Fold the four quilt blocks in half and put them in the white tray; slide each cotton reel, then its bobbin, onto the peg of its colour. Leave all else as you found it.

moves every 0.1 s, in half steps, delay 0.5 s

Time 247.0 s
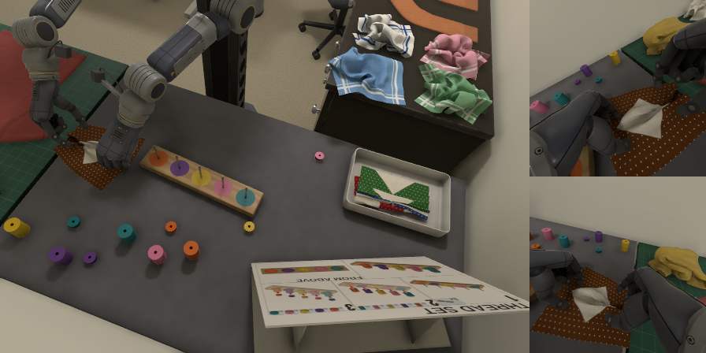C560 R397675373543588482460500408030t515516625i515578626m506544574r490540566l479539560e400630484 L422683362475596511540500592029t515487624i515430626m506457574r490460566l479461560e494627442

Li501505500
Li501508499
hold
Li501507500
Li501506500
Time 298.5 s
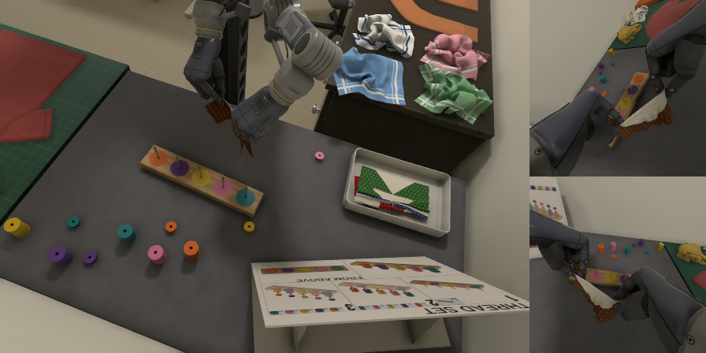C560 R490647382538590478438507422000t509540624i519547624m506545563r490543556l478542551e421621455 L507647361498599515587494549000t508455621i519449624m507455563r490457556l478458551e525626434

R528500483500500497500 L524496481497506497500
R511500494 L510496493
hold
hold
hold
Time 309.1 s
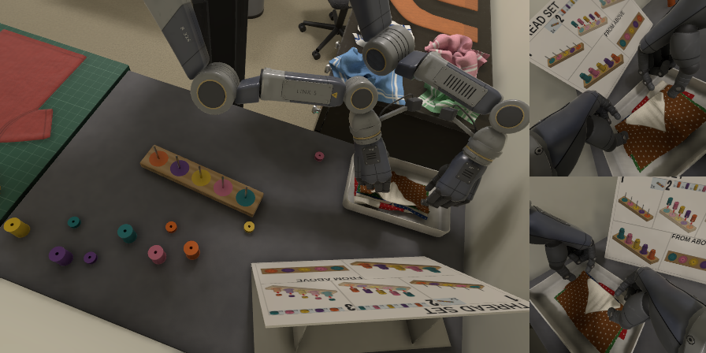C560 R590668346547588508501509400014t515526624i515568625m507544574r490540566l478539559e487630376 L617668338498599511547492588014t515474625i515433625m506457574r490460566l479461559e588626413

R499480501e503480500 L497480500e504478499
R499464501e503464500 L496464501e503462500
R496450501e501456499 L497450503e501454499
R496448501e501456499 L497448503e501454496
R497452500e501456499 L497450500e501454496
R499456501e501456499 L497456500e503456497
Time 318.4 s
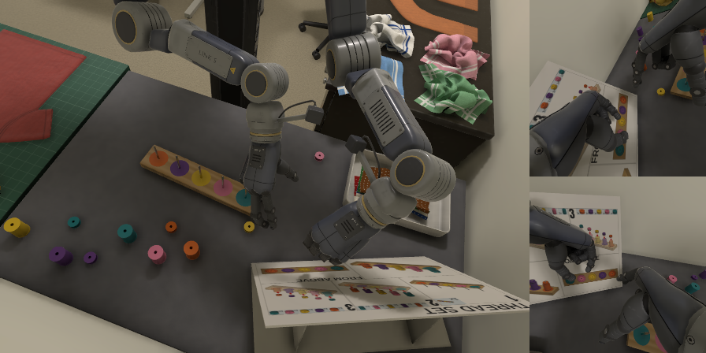C560 R525650321546588484452509412096t515488623i524603625m506606626r490540566l478539559e450612398 L544650301503599511584492553014t515474625i515433625m506457574r490460566l479461559e556609382

R433502479502488516500t500501498i500495500m500490500
R433506482502488516500t500506499i500496500
R435506481502488516500t500505500i500499500m500499500
R435506481502488516500t500505500i500494500m500495499r500500499
R436506479502488516500t500501500i500499500m500499500r501500500
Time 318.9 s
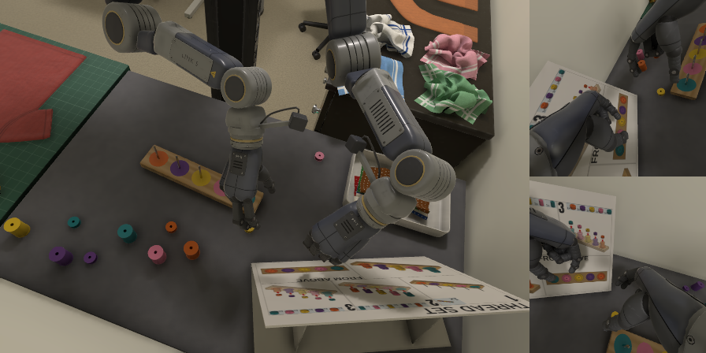C560 R513650317537592489459506409069t515504626i523587625m506589625r490540566l478539559e445613398 L544650301503599511584492553014t515474625i515433625m506457574r490460566l479461559e556609382

R438508481502488516500t500503500r500500501
R438510481500488514500t501507500i500498500m500498500r500500499e470494493
R435512481500486514500t501517498i500492499m500492498r500500497l500500498
R435514481500486514500t500500499i500501500m500501500r499500500l501500500
R435518481499486516500t499495500r500500501l500500501
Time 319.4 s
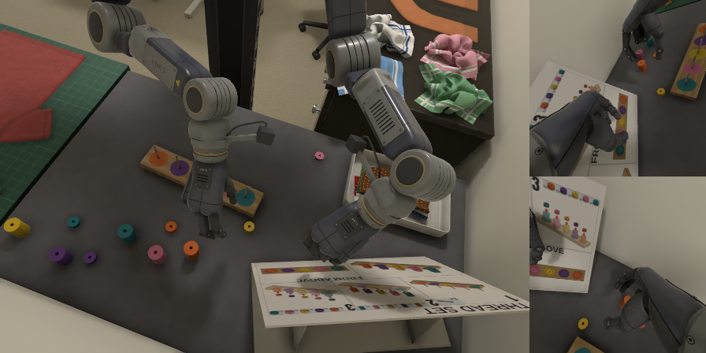C560 R495653312524597494469502405055t515510625i523580625m506580625r490540566l478539559e437614397 L544650301503599511584492553014t515474625i515433625m506457574r490460566l479461559e556609382

R433522482499484516500
R436528482499486516500
R443532483499488513500
R453538488499492507500
R462542490
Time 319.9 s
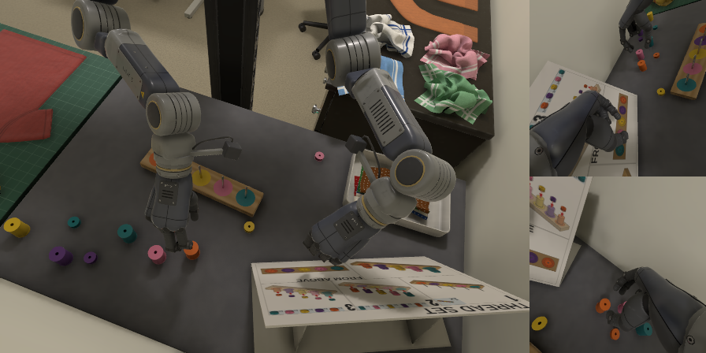C560 R477656306511599497481499402044t515518624i523578625m506578625r490540565l479539559e429613396 L544650301503599511584492553014t515474625i515433625m506457574r490460566l479461559e556609382

R476540493499500501500
R486532497
R496516501
hold
R500498503
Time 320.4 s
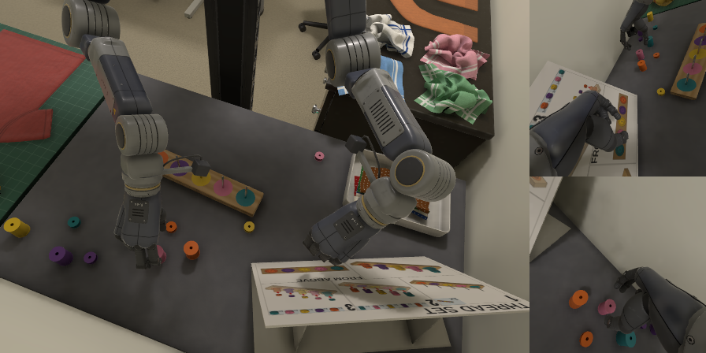C560 R462666301500600497492497400054t515512625i523581625m506581625r490540566l478539560e424613397 L544650301503599511584492553014t515474625i515433625m506457574r490460566l479461559e556609382

hold
R499500501
R499504501
R499510501
R497516503
R499520504
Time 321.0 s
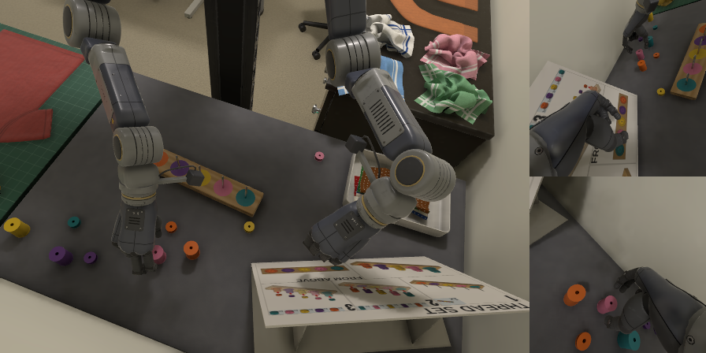C560 R460671300500600497492497400054t515512625i523581625m506581625r490540566l478539560e424614398 L544650301503599511584492553014t515474625i515433625m506457574r490460566l479461559e556609382

R500524503
R499522501
R499516501
R497512503
hold
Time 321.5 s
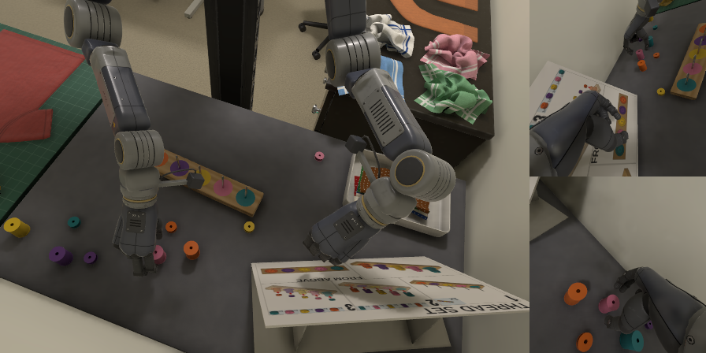C560 R459674300500600497492497400054t515512625i523581625m506581625r490540566l478539560e425614398 L544650301503599511584492553014t515474625i515433625m506457574r490460566l479461559e556609382

hold
R500498503
hold
Rt500505500i500496500m500496500
Rt500506500i500495500m500495500
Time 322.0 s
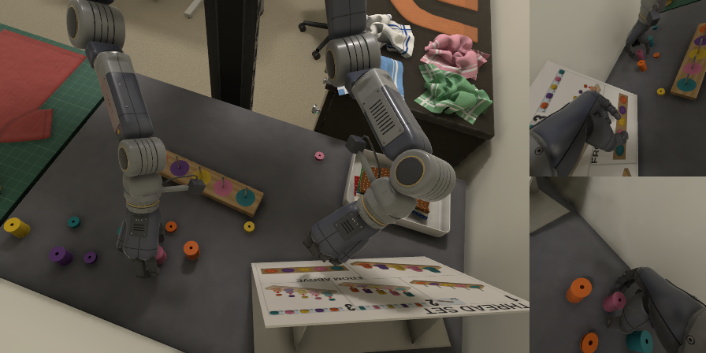C560 R459680300500600497492497400054t515512625i523581625m506581625r490540566l478539560e426614397 L544650301503599511584492553014t515474625i515433625m506457574r490460566l479461559e556609382

Ri500495500m500495500
Rt500505500i500495500m500495500
Rt500504500i500495500m500495500
Rt500504500i500495500m500495500
Rt500504500i500495500m500495500
Rt500505500i500495500m500495500
Rt500505500i500495500m500495500
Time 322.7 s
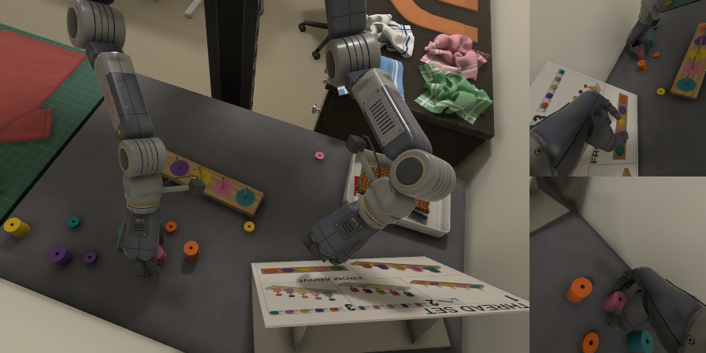C560 R460680300500600497492497400044t515517625i523577625m506576625r490540566l478539560e426614397 L544650301503599511584492553014t515474625i515433625m506457574r490460566l479461559e556609382

Rt500505500i500495500m500495500
Rt500501500i500495500m500495500
Rt501505498i500498499m500499499
Rt501511497i499497498m500498498r500500498l501500498
Rt502517495i499495498m500496497r500500497
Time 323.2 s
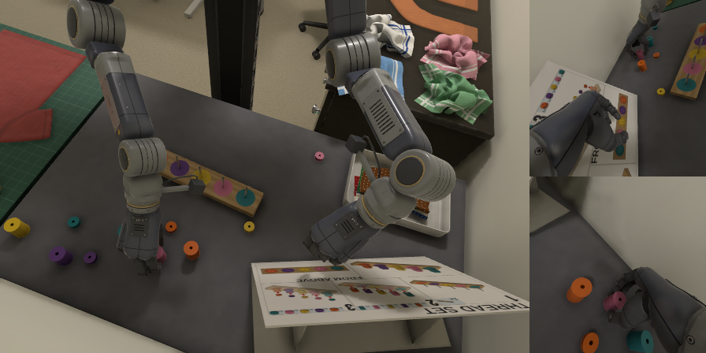C560 R460680300500600497492496400029t515524625i523568625m506568625r490540566l478539560e426614397 L544650301503599511584492553014t515474625i515433625m506457574r490460566l479461559e556609382

Rt501515497m500494498l501501497
Ri499493499r500500497l501500497
Rt501513497i499492498r500500497
Rm500493498r500500497l500500498
hold
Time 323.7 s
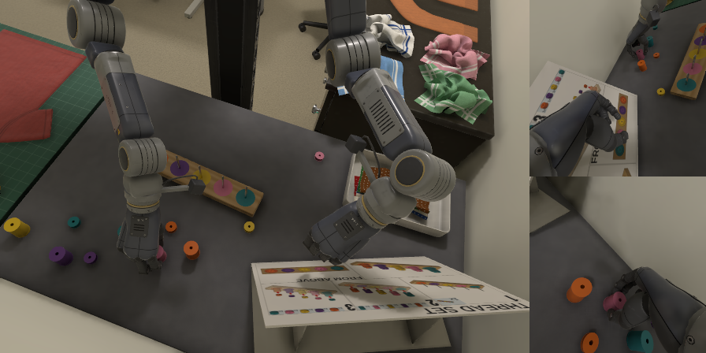C560 R460680300500600497492497400026t515526624i524566625m506566625r490540565l478539559e426614397 L544650301503599511584492553014t515474625i515433625m506457574r490460566l479461559e556609382

R497496503i499493498r500500497l500500498
R497482503
R499466504r500501497l500501498
R500452506e484496496
R503444508
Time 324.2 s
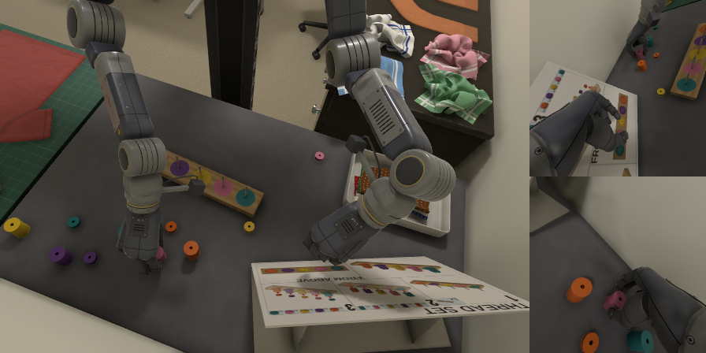C560 R460680300500600497492497400024t515527624i524567625m506566625r490540561l479539555e426614397 L544650301503599511584492553014t515474625i515433625m506457574r490460566l479461559e556609382

R510440518500498500500r499501499l500501499
R521442530
R527452538500498500500
R531462542500496500500t500513496r500502499l500501499
R531472545
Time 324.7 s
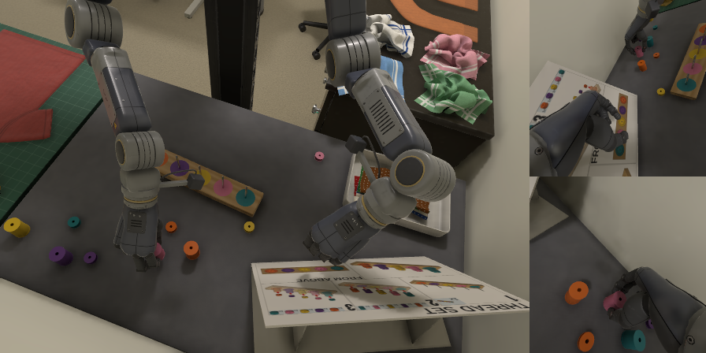C560 R460673300500600496492496400024t515527624i524566625m506566625r491541557l479540552e424614398 L544650301503599511584492553014t515474625i515433625m506457574r490460566l479461559e556609382

R531480548501496499500
R534484551
R536484552501496501500
R540488554501496501500
R540490554500496500500
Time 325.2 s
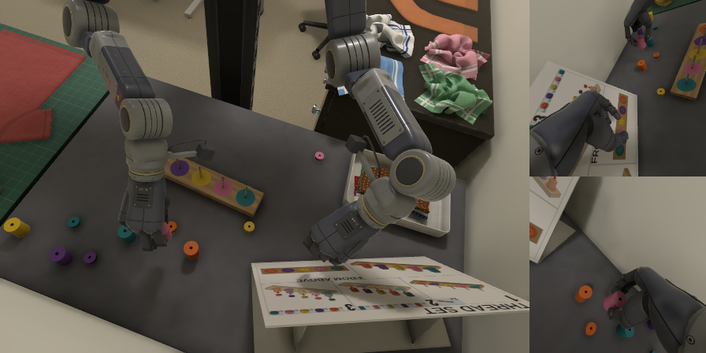C560 R465660307500600496494496400024t515527624i524566625m506566625r490542556l478542551e422616401 L544650301503599511584492553014t515474625i515433625m506457574r490460566l479461559e556609382

R540494556500496500500e504508516
R538496555e504508513
R537500554500498500500
R537504554
R537506554500498500500
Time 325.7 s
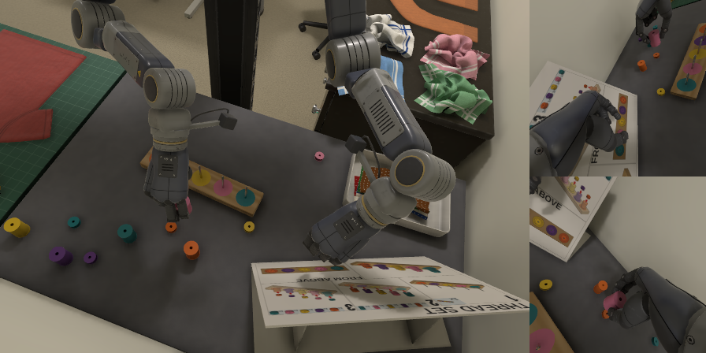C560 R475655320500600497497497400024t515527624i524566625m506566625r490543556l478542551e424620407 L544650301503599511584492553014t515474625i515433625m506457574r490460566l479461559e556609382

R534510551
R524512538501498499500
R514512525
R507506513
Rt502513497
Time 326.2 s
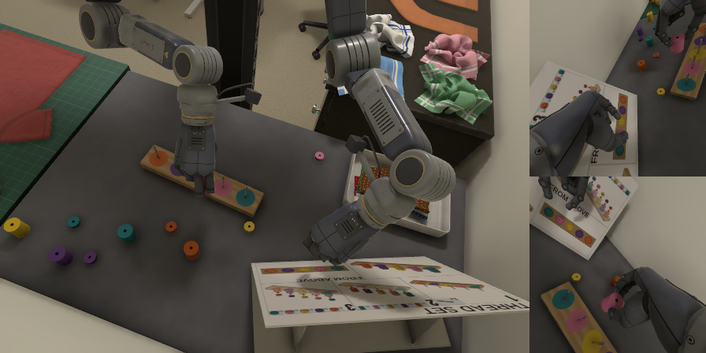C560 R486655335500600496499496400024t514527624i524566625m506566625r490543556l478542551e426624412 L544650301503599511584492553014t515474625i515433625m506457574r490460566l479461559e556609382

hold
hold
R497502503
R497506503
R497508503
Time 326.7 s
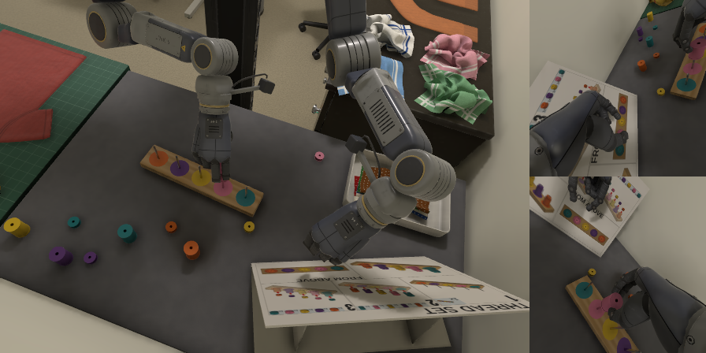C560 R493658343500600497501497400024t514527624i524566625m506566625r490543556l478542551e428625415 L544650301503599511584492553014t515474625i515433625m506457574r490460566l479461559e556609382

R499510501
R499514501
R499516501
R499518501
R497520503
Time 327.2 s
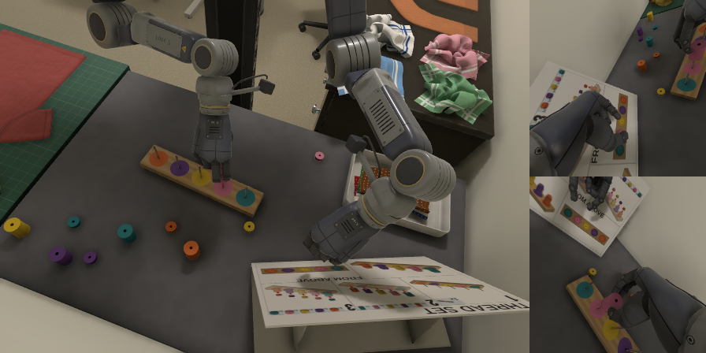C560 R493659343500600497501497400024t515527624i524566625m506566625r490543556l478542551e428626415 L544650301503599511584492553014t515474625i515433625m506457574r490460566l479461559e556609382

R497522503
R497522503
R500520503
R500518503
R499516501
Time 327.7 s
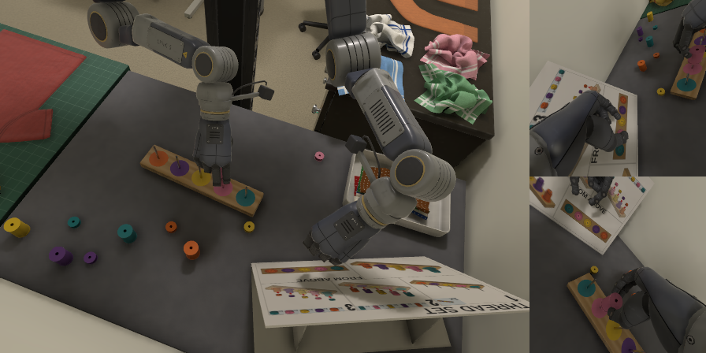C560 R493663343500600497501497400024t515527624i524566625m506566625r490543556l478542551e428626416 L544650301503599511584492553014t515474625i515433625m506457574r490460566l479461559e556609382

R499514501
R499510501
R500504503
R497502503
hold
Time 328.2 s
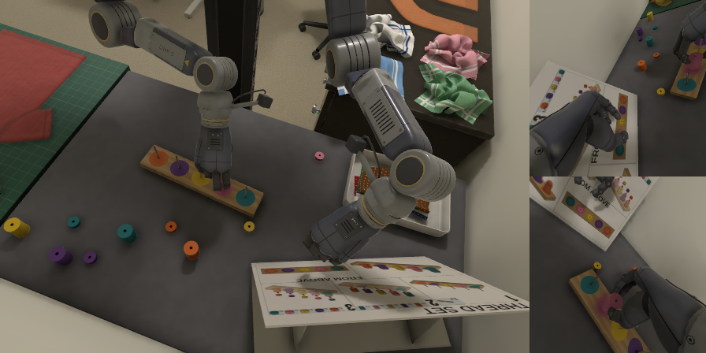C560 R493669343500600497501497400024t515527624i524566625m506566625r490543556l478542551e428627418 L544650301503599511584492553014t515474625i515433625m506457574r490460566l479461559e556609382

hold
hold
Rt501506499i499496499m500497499
Rt499500500i500499500m500499500
Rt500499500i500502500m500502500
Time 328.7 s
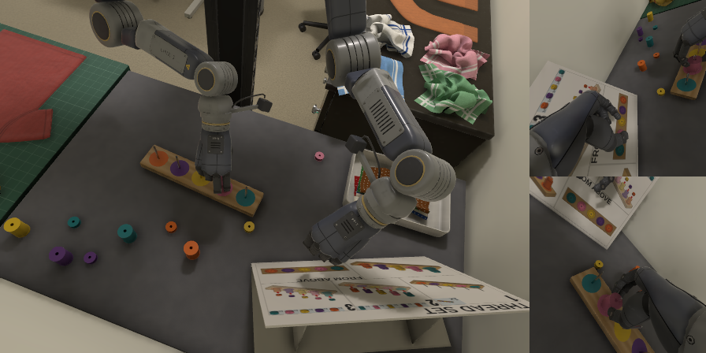C560 R493671343500600497501497400024t515527624i524566625m506566625r490543556l478542551e428627419 L544650301503599511584492553014t515474625i515433625m506457574r490460566l479461559e556609382

Rt500498500i500503500m500503500
Rt500497500i500504500m500504500
Rt500492500i500508500m500509500r500499502l500499501
Rt500488500i500512500m500513500r500496503l501498505
Rr500499505l500499503
Rr500499504l501498505
Rr500501505l500500503
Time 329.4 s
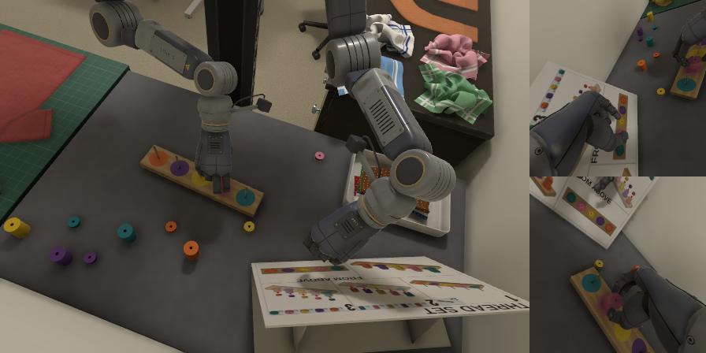C560 R493671343500600497501497400029t515525624i524569625m506568625r490543556l478542551e428627419 L544650301503599511584492553014t515474625i515433625m506457574r490460566l479461559e556609382

Rr500499505
Rl500500502
Rr500500502
Rr500500501
Rl501500501
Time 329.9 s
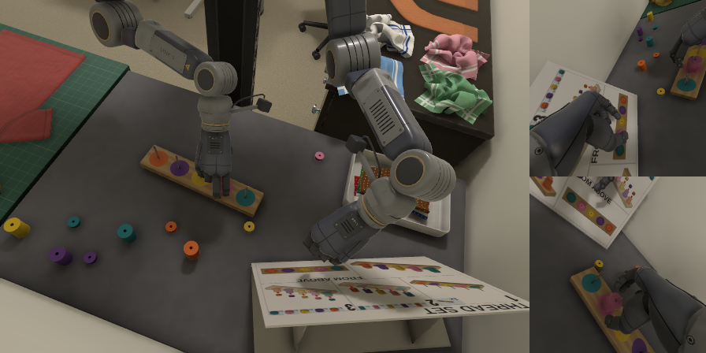C560 R492672343500600497501497400053t515513624i524581625m506582625r490541561l478540556e428627419 L544650301503599511584492553014t515474625i515433625m506457574r490460566l479461559e556609382

hold
Rl500499501
R500490503l500499501
R500472503
R499456499e496492482
R496450496
R489452480
R481460456500502500500
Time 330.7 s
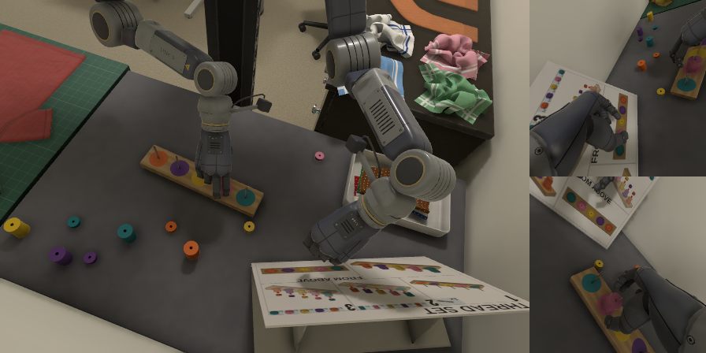C560 R492671343500600497501497400054t515512624i524581625m506582625r490540566l479539559e428627419 L544650301503599511584492553014t515474625i515433625m506457574r490460566l479461559e556609382

R477476441500504500500
R477492438500504500500
R476502439500506500500
R474506438499506501500
R476508436497506500500
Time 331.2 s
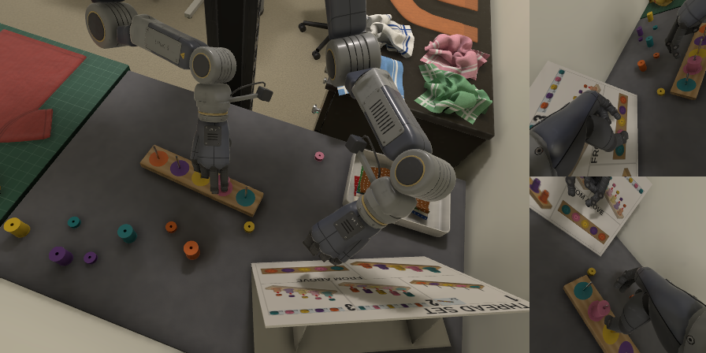C560 R491660340500600497501497400054t515512624i524581625m506582625r490540566l479539560e428625415 L544650301503599511584492553014t515474625i515433625m506457574r490460566l479461559e556609382

R477512438499506499500
R477514444e504472465
R477516446499504499500
R479526451
R481540453
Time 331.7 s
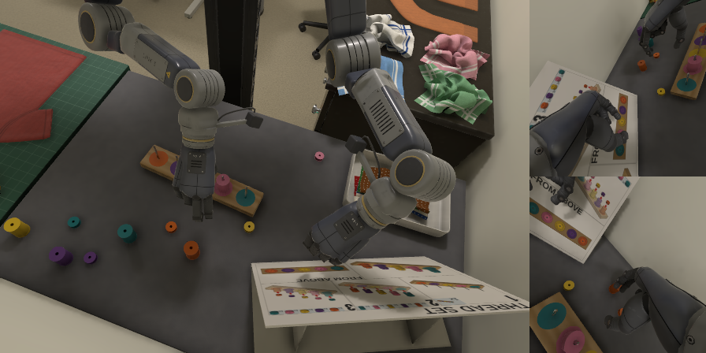C560 R485659322499600497496497400054t515512624i524581625m506582625r490540566l479539560e428620405 L544650301503599511584492553014t515474625i515433625m506457574r490460566l479461559e556609382

R486550466
R491556483
R496552496
R497540503
R499526504
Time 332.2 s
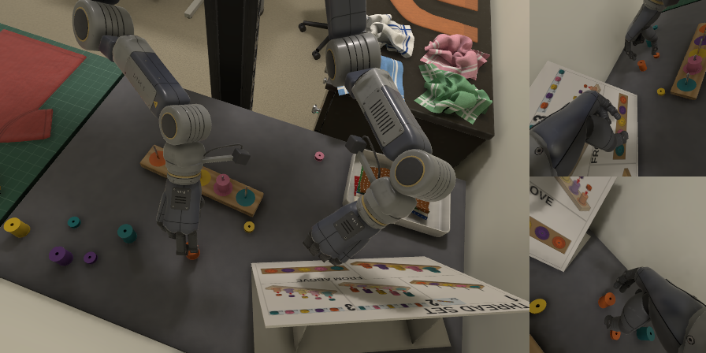C560 R480666307500600497492497400054t515512624i524581625m506582625r490540566l479539560e430613397 L544650301503599511584492553014t515474625i515433625m506457574r490460566l479461559e556609382

hold
hold
hold
R497498503
Rt500505500i500495500m500495500
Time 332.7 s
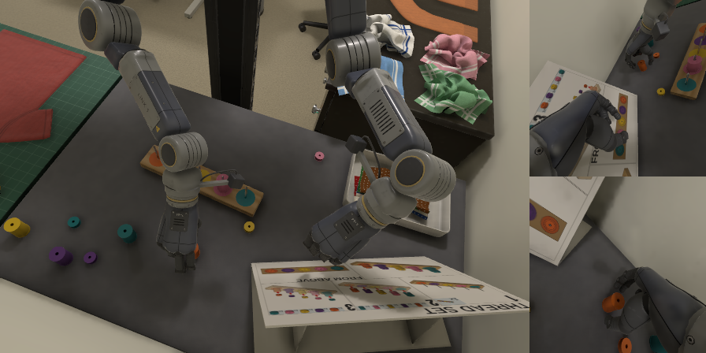C560 R478679303500600497492497400054t515512624i524581625m506582625r490540566l479539560e435611394 L544650301503599511584492553014t515474625i515433625m506457574r490460566l479461559e556609382

hold
Rt500505500i500495500m500495500
Rt500504500i500495500m500495500
Rt500504500i500495500m500495500
Ri500495500m500495500
Rt500504500i500495500m500495500
Rt500504500i500495500m501495500
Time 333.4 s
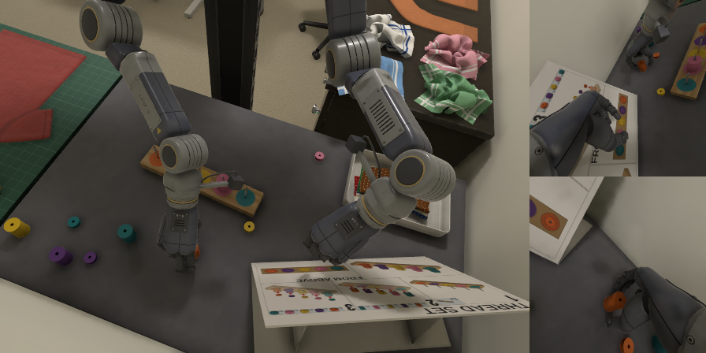C560 R478680303500600496492496400047t515516624i524578625m506578625r490540566l479539560e435611394 L544650301503599511584492553014t515474625i515433625m506457574r490460566l479461559e556609382

Rt500504500i500495500m501495500
Rt500504500i500495500m500495500
Rt500504500i500495500m500495500
Rt500499500i499497500m500499500
Rt501510498i499497499m500496498r500500499l500500499
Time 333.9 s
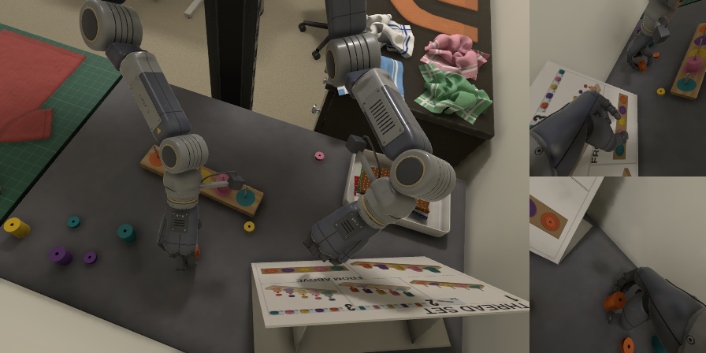C560 R478680303500600496492496400035t515521624i524570625m506571625r490540566l479539560e435611394 L544650301503599511584492553014t515474625i515433625m506457574r490460566l479461559e556609382

Rt502520494i498493497m499492496r500500497l501500497
Rt502527491i498489496m499489495
Rt502525492r500500497l501501497
Ri498487496m500488495r500500497l501501497
hold
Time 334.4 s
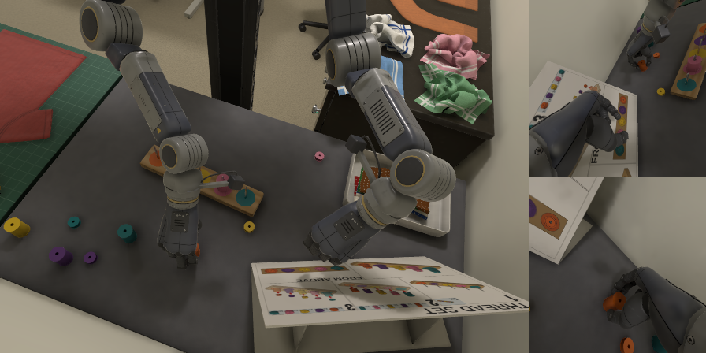C560 R478680303500600496492496400027t515523625i524564626m507565626r490540566l479539560e435611394 L544650301503599511584492553014t515474625i515433625m506457574r490460566l479461559e556609382

Rt501524492r500500497l500500498
hold
Rr500501497l500500498
hold
hold
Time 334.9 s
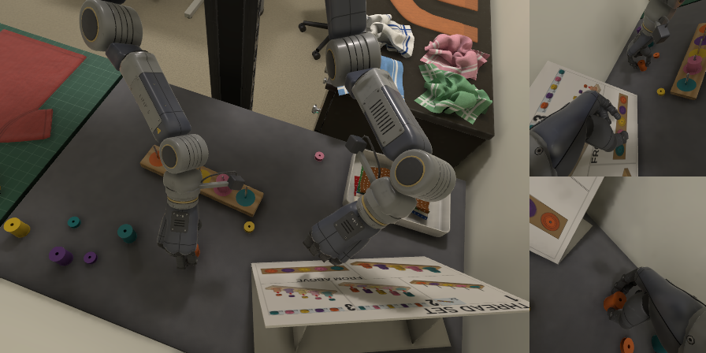C560 R478680303500600496492496400023t516526624i523564625m506565625r490540561l479540555e435611394 L544650301503599511584492553014t515474625i515433625m506457574r490460566l479461559e556609382

R497488503r499501499l500501499
R497476503
R500466503
R499460504r500501499l500501499
R496458507
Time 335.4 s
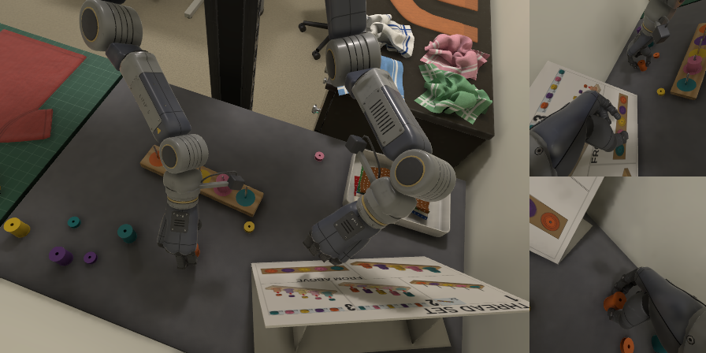C560 R478680303500600496492496400023t515526624i523564625m506565625r491541558l479540553e435611394 L544650301503599511584492553014t515474625i515433625m506457574r490460566l479461559e556609382

R494458511
R490460516
R489462520
R490470518e483502503
R494478514
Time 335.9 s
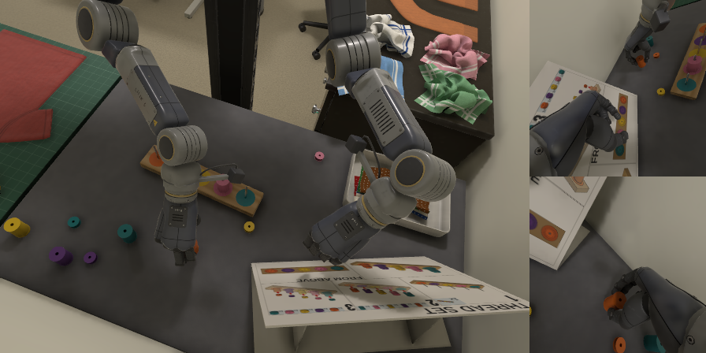C560 R478672303500600496492496400023t515526624i523564625m506565625r490542557l478541551e433612395 L544650301503599511584492553014t515474625i515433625m506457574r490460566l479461559e556609382

R494488509
hold
hold
hold
R492492517
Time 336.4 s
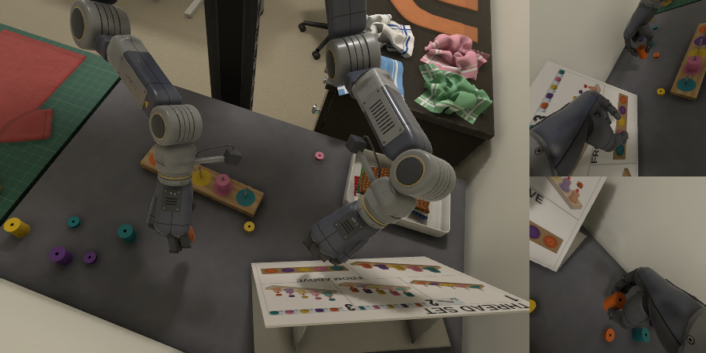C560 R476663307500600496492496400023t515526624i523564625m506565625r490542556l478542551e429614397 L544650301503599511584492553014t515474625i515433625m506457574r490460566l479461559e556609382

R485486533500498500500
R476482550
R471478561500496500500
R469480565t500524492i499488496r500501499
R469482565501496501500
R469486565501496501500
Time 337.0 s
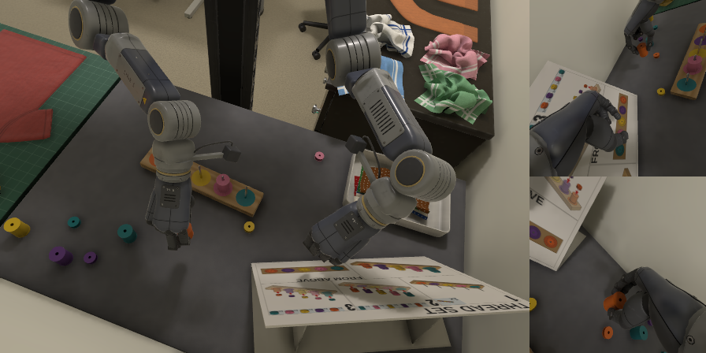C560 R475661308500600496492496400023t515526624i523564625m506565625r490542556l478542551e427615398 L544650301503599511584492553014t515474625i515433625m506457574r490460566l479461559e556609382

R468488564
R471492564500496500500
R469494565e498524568
R469496565
R469498565501498501500t503524492
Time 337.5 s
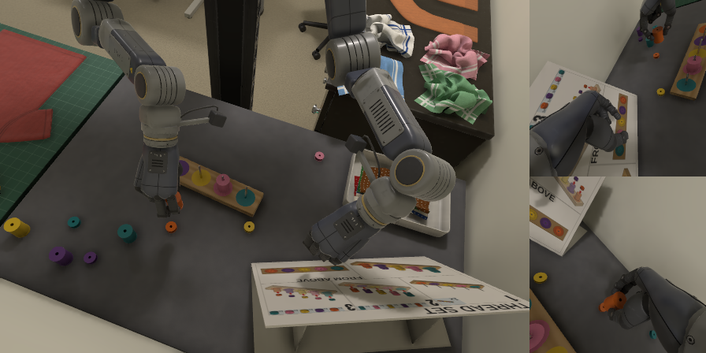C560 R467656325500600496496496400023t514527624i524564625m506565625r490543556l478542551e420625416 L544650301503599511584492553014t515474625i515433625m506457574r490460566l479461559e556609382

R469500565501496501500
R469502565500496500500
R469508565
R471512564
R478514548501498501500
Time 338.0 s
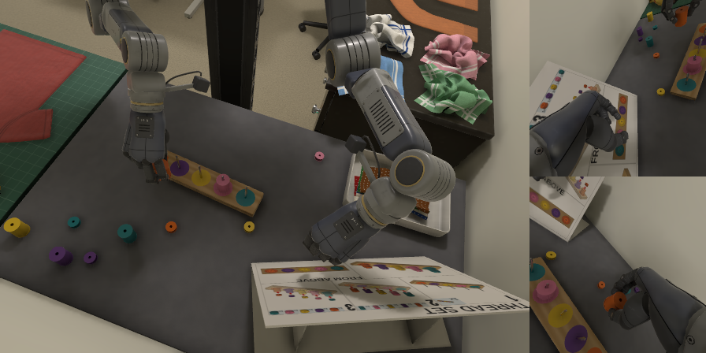C560 R460654340500600496498496400023t513527624i525564625m506565625r490543556l478542551e421630432 L544650301503599511584492553014t515474625i515433625m506457574r490460566l479461559e556609382

R483514531
R490508516t504524492
hold
hold
hold
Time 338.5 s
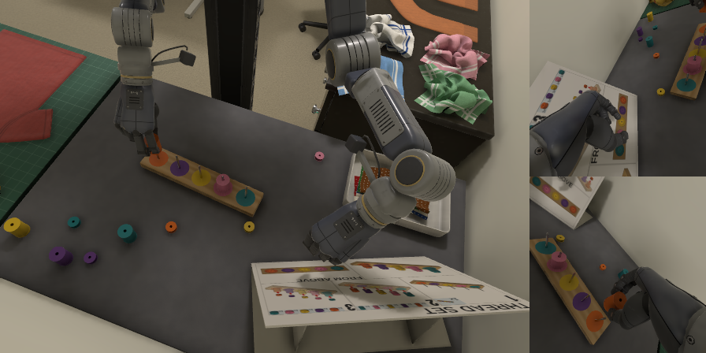C560 R452656358500600496500496400023t514527624i525564625m506565625r490543556l478542551e437632458 L544650301503599511584492553014t515474625i515433625m506457574r490460566l479461559e556609381

hold
hold
R500504503
R500506503
R500508503
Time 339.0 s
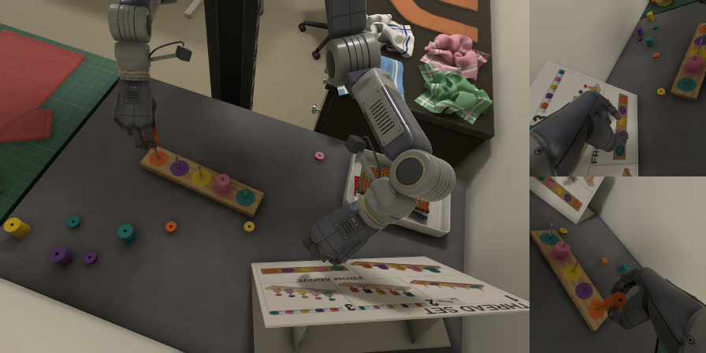C560 R450658362500600497501497400023t515526624i525564625m506565625r490543556l478542551e442630464 L544650301503599511584492553014t515474625i515433625m506457574r490460566l479461559e556609381

R499508501
R499508501
R499506501
R500506503
R500506503
R500506503
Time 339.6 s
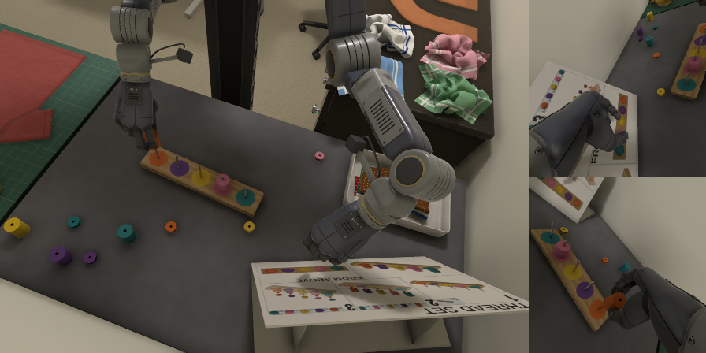C560 R450659362500600497501497400023t515526624i525564625m506565625r490543556l478542551e443630464 L544650301503599511584492553014t515474625i515433625m506457574r490460566l479461559e556609381

R497504503
hold
R499500501
hold
hold
